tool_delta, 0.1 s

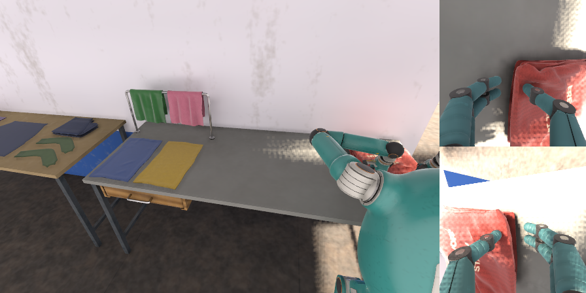R 932 818 855, 10 92 38, -22 40 -89, 37, tips 0 -28 145, 12 26 147, -12 27 147. L 735 819 905, 9 92 38, 22 -39 89, 36, tips 0 25 145, 12 -27 146, -12 -28 146. Base. Camera 1683, -3 55 83, 100 6 0

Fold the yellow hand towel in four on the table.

R500514493494499500501t500500500i500501500m500501500 L500487494506500500503t500502500i500499500m500500500
